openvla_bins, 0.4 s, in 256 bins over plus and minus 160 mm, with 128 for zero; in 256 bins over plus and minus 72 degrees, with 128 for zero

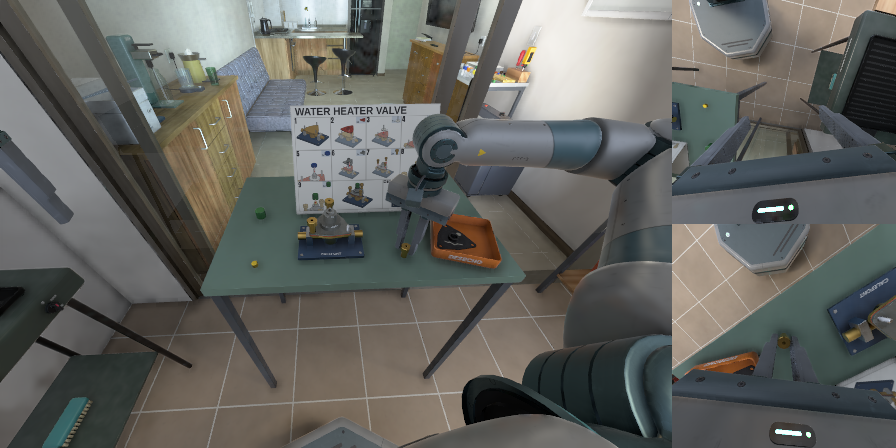R 169 52 576, 0 74 68, -78 -42 46, 23. L -476 2 341, 0 74 68, -93 25 -28, 128. Camera 468, 0 -74 -68

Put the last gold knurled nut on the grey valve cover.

95 96 108 128 84 87 0 128 128 128 128 128 128 255
